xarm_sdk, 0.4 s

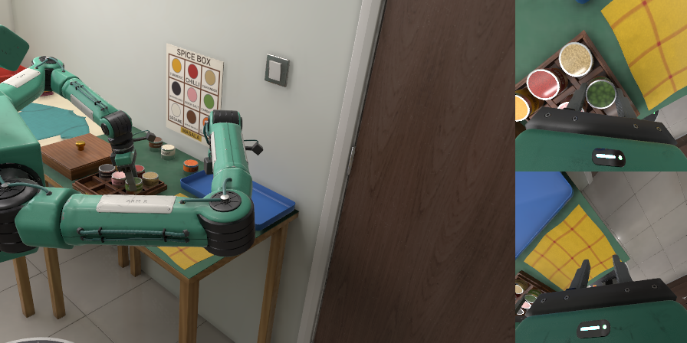R 567 -200 178, -1 0 -100, -27 -96 1, 44. L 480 174 53, 19 -11 -97, -48 -88 1, 53. Camera -32 -1078 814, 56 69 -46, 80 -59 10
right.set_servo_cartesian([566.8, -200.2, 177.8, 179.7, 0.2, -15.8])
right.set_gripper_position(337)
left.set_servo_cartesian([479.9, 174.0, 52.9, 179.6, -12.9, -28.8])
left.set_gripper_position(406)

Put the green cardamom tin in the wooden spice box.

right.set_servo_cartesian([566.7, -200.3, 177.8, 179.7, 0.2, -15.8])
left.set_servo_cartesian([479.7, 174.2, 47.3, 179.6, -12.9, -28.8])
left.set_gripper_position(332)
